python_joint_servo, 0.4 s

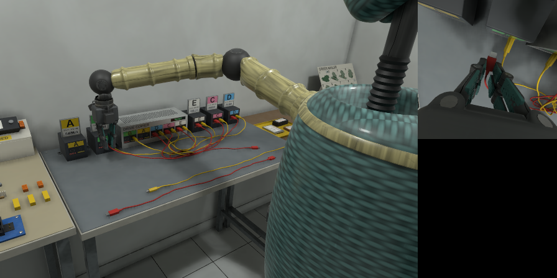R joints 103 39 70 82 -78 -81 69, 874 -240 81, -1 0 -100, -48 -88 1, 16. Torso joints 567. Base. Camera 113 577 598, 36 -84 -41, -91 -42 6
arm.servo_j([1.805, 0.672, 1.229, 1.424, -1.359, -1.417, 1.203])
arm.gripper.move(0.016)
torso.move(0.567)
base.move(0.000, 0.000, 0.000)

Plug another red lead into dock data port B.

arm.servo_j([1.768, 0.651, 1.222, 1.348, -1.373, -1.391, 1.161])
arm.gripper.move(0.000)
